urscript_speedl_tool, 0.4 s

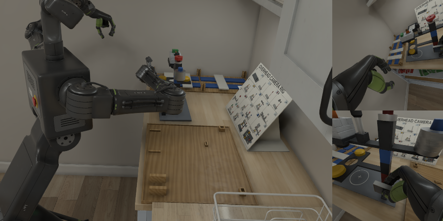R 32 666 1445, -3 84 54, 100 0 7, 10, tips 15 29 124, 22 55 125, 4 54 125, -10 43 56, -22 42 51. L -272 419 1596, 12 99 11, -79 17 -59, 31, tips 15 -24 124, 23 -70 125, 6 -69 125, -10 -40 66, -21 -39 59. Base. Camera 1667, 3 46 89, 100 -5 0

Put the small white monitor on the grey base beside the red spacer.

speedl(in_tool([0.011, 0.001, 0.017, 0.00, 0.00, -0.03]), a=5) # right
rq_move(255) # right
set_thumb([0.000, 0.000, 0.000]) # right
set_index([0.000, 0.000, 0.000]) # right
set_middle([0.000, 0.000, 0.000]) # right
set_ring([0.000, 0.000, 0.000]) # right
set_little([0.000, 0.000, 0.000]) # right
speedl(in_tool([0.001, 0.000, 0.000, 0.00, 0.00, 0.00]), a=5) # left
rq_move(173) # left
set_thumb([0.000, 0.000, 0.000]) # left
set_index([0.000, 0.000, 0.000]) # left
set_middle([0.000, 0.000, 0.000]) # left
set_ring([0.000, 0.000, 0.000]) # left
set_little([0.000, 0.000, 0.000]) # left
set_base([0.000, 0.000, 0.000])
